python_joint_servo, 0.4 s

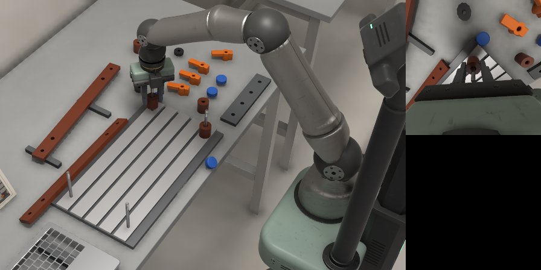R joints -13 30 -16 96 10 56 34, 575 12 54, 0 0 -100, -66 -75 0, 32. Torso joints 447. Base. Camera -190 1128 1349, 32 -60 -73, -85 -52 5
arm.servo_j([-0.232, 0.520, -0.285, 1.668, 0.174, 0.980, 0.602])
arm.gripper.move(0.032)
torso.move(0.447)
base.move(0.000, 0.000, 0.000)

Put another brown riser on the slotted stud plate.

arm.servo_j([-0.228, 0.540, -0.280, 1.687, 0.182, 0.938, 0.595])
arm.gripper.move(0.024)
